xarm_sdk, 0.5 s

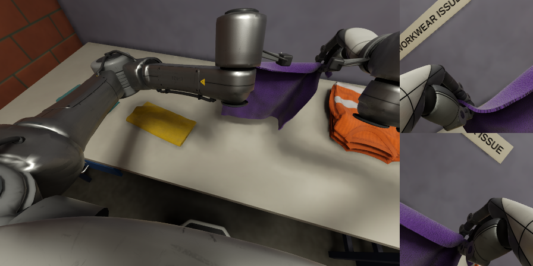R 594 -231 1163, 43 0 -90, 90 0 43, 0, tips 18 46 133, 28 61 135, 6 61 135, -11 55 131. L 593 -11 1162, 43 -1 -90, -90 0 -43, 0, tips 19 -50 132, 23 -63 137, 5 -58 134, -11 -54 131. Base. Head 12 55. Camera 126 13 1435, 56 12 -82, 21 -98 0
right.set_servo_cartesian([593.6, -230.6, 1162.8, 154.8, -0.1, 89.9])
right.set_gripper_position(0)
right.move_thumb(17.9, 45.7, 132.8)
right.move_index(28.4, 60.9, 135.0)
right.move_middle(6.2, 61.4, 135.1)
right.move_ring(-11.0, 55.4, 131.5)
left.set_servo_cartesian([593.2, -11.1, 1162.2, -154.3, -0.4, -90.5])
left.set_gripper_position(0)
left.move_thumb(18.7, -50.4, 131.9)
left.move_index(22.6, -63.2, 136.9)
left.move_middle(5.4, -58.0, 134.0)
left.move_ring(-11.1, -53.7, 131.5)
base.move(0.0, 0.0, 0.0)
head.move(11.9, 55.1)

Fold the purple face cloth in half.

right.set_servo_cartesian([592.4, -229.8, 1162.1, 155.3, 0.0, 89.9])
right.move_thumb(20.8, 73.2, 119.4)
right.move_index(22.3, 43.2, 127.1)
right.move_middle(5.5, 51.8, 131.1)
right.move_ring(-11.0, 55.3, 131.5)
left.set_servo_cartesian([592.7, -9.3, 1162.4, -155.2, -0.1, -90.1])
left.move_thumb(21.4, -75.4, 118.3)
left.move_index(21.6, -38.7, 126.1)
left.move_middle(5.6, -50.2, 130.2)
left.move_ring(-11.1, -54.1, 131.5)
base.move(-0.1, -0.2, 0.0)
head.move(11.8, 55.1)
